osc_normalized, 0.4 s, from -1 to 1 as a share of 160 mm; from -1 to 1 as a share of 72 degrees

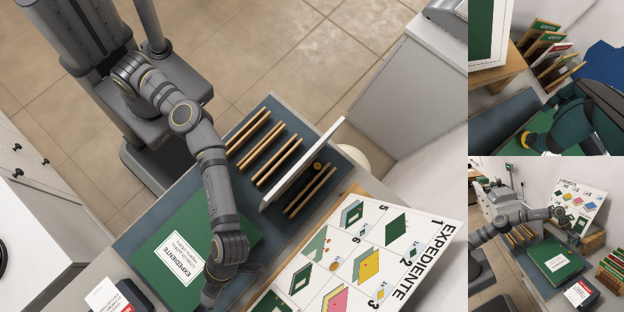R 622 -251 960, 0 0 -100, 26 -97 0, 23, tips 12 15 104, 13 63 106, 5 37 62. Base. Camera 605 -162 1833, -21 21 -95, 72 69 0

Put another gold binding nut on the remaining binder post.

[-0.001, -0.013, -0.003, 0.002, 0.000, 0.000, 0.44, 0.000, 0.000, 0.000, 0.000, 0.000, 0.000, 0.000, 0.000, 0.000, 0.009, 0.073, 0.000]
